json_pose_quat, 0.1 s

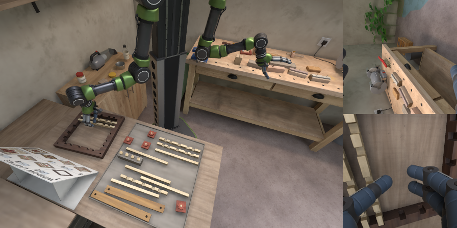R 90 -637 99, 15 -18 -97, 71 -67 23, 18, tips 0 -18 145, 12 17 146, -12 17 147. L 402 520 317, 66 62 -42, -30 -28 -91, 126, tips 0 75 145, 12 -74 147, -12 -74 147. Base. Camera 835 -545 882, -56 35 -75, 49 87 4
{"right": {"position": [0.090, -0.637, 0.099], "rotation": [0.114, 0.913, 0.391, 0.031], "gripper": 0.018, "thumb": [0.000, -0.018, 0.145], "index": [0.012, 0.017, 0.146], "middle": [-0.012, 0.017, 0.147]}, "left": {"position": [0.402, 0.520, 0.317], "rotation": [0.497, -0.772, 0.335, -0.213], "gripper": 0.126, "thumb": [0.000, 0.075, 0.145], "index": [0.012, -0.074, 0.147], "middle": [-0.012, -0.074, 0.147]}, "base": [0.000, 0.000, 0.000]}

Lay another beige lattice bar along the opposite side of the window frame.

{"right": {"position": [0.157, -0.635, 0.099], "rotation": [0.140, 0.911, 0.385, 0.043], "gripper": 0.019, "middle": [-0.012, 0.017, 0.146]}}
